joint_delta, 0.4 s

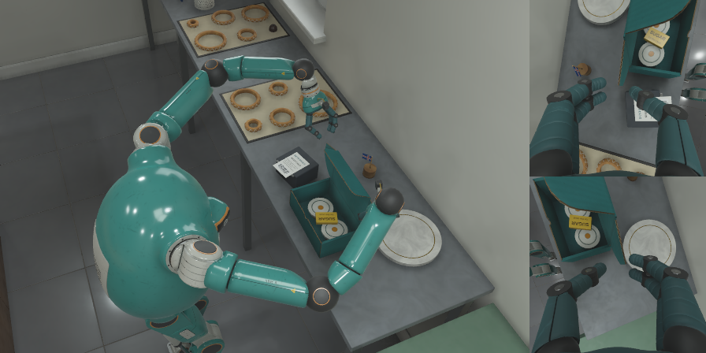R joints 77 56 -24 78 -95 99 -131, 589 -240 247, 25 40 -88, 95 -28 14, 31, tips 0 -25 145, 12 24 146, -12 23 146. L joints 105 58 -75 71 -65 73 -139, 611 143 251, 21 -42 -88, -98 -13 -17, 32, tips 0 25 145, 12 -24 146, -12 -24 147. Torso joints 473. Base. Camera -129 -1010 1548, 27 60 -75, 92 -40 1

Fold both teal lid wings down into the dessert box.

R544470471400492507354500t500501500i500500500m500501500 L495495497503491491498499t500500500i500500500m500500500 B500500500
